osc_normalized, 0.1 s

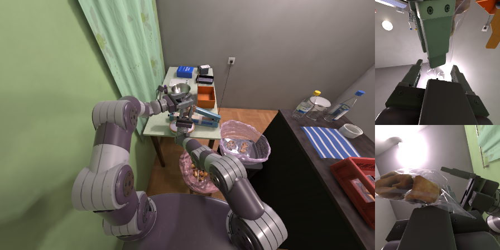R 561 56 1048, 37 -16 91, -10 97 22, 39. L 579 60 1090, 55 -84 -4, 84 55 -1, 73. Base. Head 5 48. Camera 22 8 1500, 66 6 -74, 9 -100 0

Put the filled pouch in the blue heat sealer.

[0.000, 0.000, 0.000, 0.000, 0.000, 0.000, 0.20, -0.004, -0.001, -0.001, 0.006, 0.000, 0.000, -0.49, 0.000, 0.000, 0.000, 0.000, 0.000]
